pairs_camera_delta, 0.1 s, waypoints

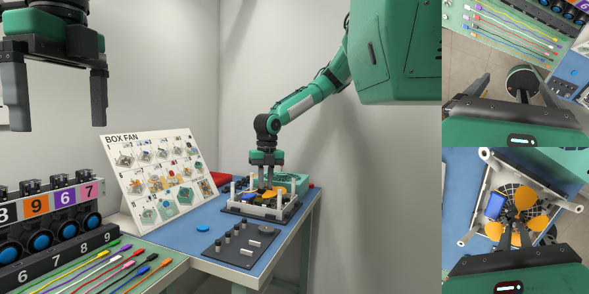R 152 131 926, -1 99 13, 99 -1 13, 18. L -204 -36 357, -1 99 13, 30 -12 95, 110. Base. Camera 336, 1 -99 -13

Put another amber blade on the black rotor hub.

R: position x=+0 y=+0 z=+0 rotation rx=+0.0 ry=+0.1 rz=+0.1 | L: position x=+0 y=+0 z=+0 | base forward=+0 left=+0 turn_left=+0.0
